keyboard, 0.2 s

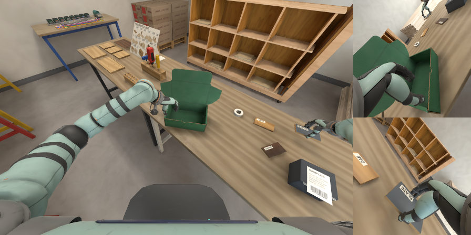R 684 529 325, 2 100 3, 47 -3 88, 52, tips 13 8 105, 17 73 106, 3 73 105. L -31 463 406, 4 100 3, -86 5 -51, 44, tips 12 -11 105, 17 -67 105, 4 -68 105. Base. Head 0 49. Camera 610, 0 78 62, 100 0 0

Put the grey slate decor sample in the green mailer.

R> d1 r1 s1 x15 L> x1
